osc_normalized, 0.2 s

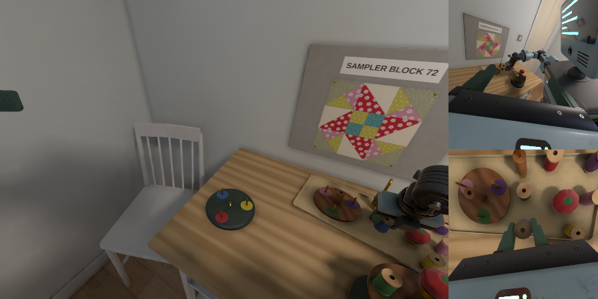R 423 -525 877, 29 -21 -93, -61 -80 0, 32. L 374 163 1277, -5 -100 -7, -99 4 12, 110. Base. Camera 197 -19 1338, 81 -18 -55, -22 -98 0

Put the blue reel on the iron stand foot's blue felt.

[0.133, 0.214, 0.127, -0.002, -0.002, 0.113, 0.55, 0.000, 0.000, 0.000, 0.000, 0.000, 0.000, -1.00, 0.000, 0.000, 0.000]
